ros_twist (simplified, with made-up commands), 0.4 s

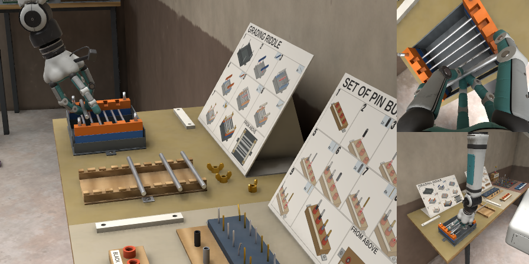R 457 48 88, 36 -11 -93, -92 9 -37, 8, tips 0 -12 147, 89 -29 145, 6 10 147, -7 10 147, -90 -29 145. Base. Camera 145 -1547 578, 34 88 -33, 93 -37 -1

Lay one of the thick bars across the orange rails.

twist: {linear: {x: 0.001, y: -0.005, z: -0.001}, angular: {x: 0.00, y: 0.00, z: 0.00}}
gripper: {position: 0.000}
thumb: {thumb_x: 0.000, thumb_y: 0.000, thumb_z: 0.000}
index: {index_x: 0.000, index_y: 0.000, index_z: 0.000}
middle: {middle_x: 0.000, middle_y: 0.000, middle_z: 0.000}
ring: {ring_x: 0.000, ring_y: 0.000, ring_z: 0.000}
little: {little_x: 0.000, little_y: 0.000, little_z: 0.000}
cmd_vel: {linear: {x: 0.000, y: 0.000}, angular: {z: 0.000}}
